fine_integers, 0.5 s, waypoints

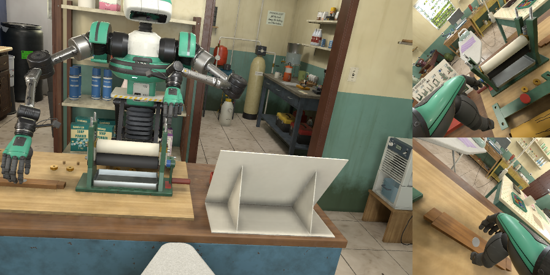R 613 -353 49, 0 -1 -100, 100 -1 0, 57, tips 15 11 124, 21 83 125, 4 83 125, -12 83 121, -28 85 109. L 416 129 232, 0 0 -100, -100 0 0, 82, tips 15 -1 125, 24 -97 126, 7 -99 125, -10 -40 67, -21 -39 60. Base. Camera 1789 88 630, -94 14 -31, 11 99 12
61265,-35325,4898,22235,22045,-60,5662,1488,1120,12401,2142,8260,12550,404,8304,12541,-1241,8321,12119,-2751,8491,10947,41560,12877,23175,22241,-22186,82,8190,1477,-112,12486,2352,-9732,12577,651,-9872,12548,-954,-4004,6664,-2135,-3894,5962,0,0,0

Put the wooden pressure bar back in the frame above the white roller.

61296,-35276,2463,22241,22002,-52,2907,1597,3407,12101,2039,6961,12452,407,7497,12447,-1241,7821,12119,-2747,7955,10951,41582,12873,22442,22255,-22183,101,4924,1577,-2447,12275,2350,-8216,12571,647,-8417,12451,-954,-4004,6464,-2135,-3894,5762,4,-3,-2
